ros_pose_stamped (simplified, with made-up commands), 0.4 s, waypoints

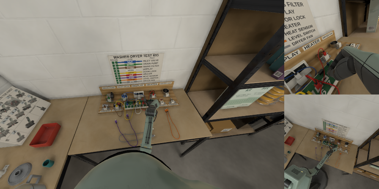R 668 -272 885, 72 19 -67, 23 -97 -3, 0, tips 19 49 148, 22 63 150, 8 52 86, -13 48 76. Base. Head -17 46. Camera 107 -24 1627, 67 -20 -72, -29 -96 0
pose: {position: {x: 0.6683, y: -0.2720, z: 0.8853}, orientation: {x: -0.909, y: -0.098, z: -0.401, w: 0.062}}
gripper: {position: 0.0000}
thumb: {thumb_x: 0.0195, thumb_y: 0.0488, thumb_z: 0.1484}
index: {index_x: 0.0222, index_y: 0.0629, index_z: 0.1504}
middle: {middle_x: 0.0084, middle_y: 0.0520, middle_z: 0.0860}
ring: {ring_x: -0.0134, ring_y: 0.0482, ring_z: 0.0762}
base: {forward: 0.0000, left: 0.0000, turn_left: 0.000}
head: {pan: -0.296, tilt: 0.800}

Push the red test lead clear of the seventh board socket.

pose: {position: {x: 0.6711, y: -0.2648, z: 0.8696}, orientation: {x: -0.909, y: -0.098, z: -0.401, w: 0.062}}
gripper: {position: 0.0004}
thumb: {thumb_x: 0.0197, thumb_y: 0.0514, thumb_z: 0.1473}
index: {index_x: 0.0233, index_y: 0.0593, index_z: 0.1491}
middle: {middle_x: 0.0084, middle_y: 0.0523, middle_z: 0.0811}
ring: {ring_x: -0.0134, ring_y: 0.0487, ring_z: 0.0732}
